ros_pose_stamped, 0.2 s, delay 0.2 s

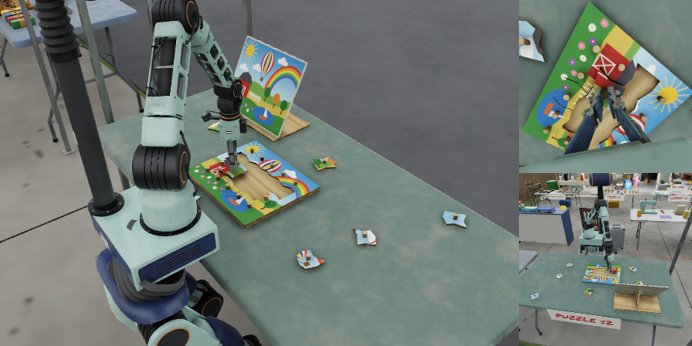R 389 284 55, -1 0 -100, 63 78 0, 12. Base. Camera -312 -888 1019, 46 66 -59, 81 -59 -3
pose: {position: {x: 0.3892, y: 0.2835, z: 0.0549}, orientation: {x: -0.334, y: -0.942, z: -0.001, w: 0.004}}
gripper: {position: 0.0118}
base: {forward: 0.0000, left: 0.0000, turn_left: 0.000}

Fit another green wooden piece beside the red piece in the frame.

pose: {position: {x: 0.3903, y: 0.2837, z: 0.0519}, orientation: {x: -0.333, y: -0.943, z: -0.001, w: 0.003}}
gripper: {position: 0.0003}
